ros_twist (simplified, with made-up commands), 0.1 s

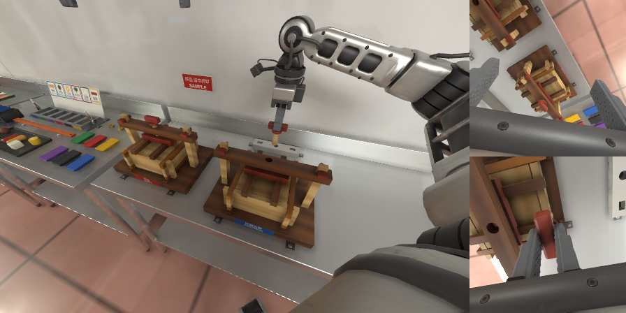R 438 -326 243, 1 0 -100, 70 -71 1, 17. L 402 -38 504, 0 0 -100, 0 100 0, 110. Base. Head -25 42. Camera 116 -36 489, 67 -32 -67, -42 -91 0

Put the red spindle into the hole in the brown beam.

right_twist: {linear: {x: -0.146, y: 0.144, z: 0.081}, angular: {x: 0.00, y: 0.00, z: 0.00}}
right_gripper: {position: 0.000}
left_twist: {linear: {x: 0.000, y: 0.000, z: 0.000}, angular: {x: 0.00, y: 0.00, z: 0.00}}
left_gripper: {position: 0.110}
cmd_vel: {linear: {x: 0.000, y: 0.000}, angular: {z: 0.00}}
head: {pan: 0.00, tilt: 0.00}
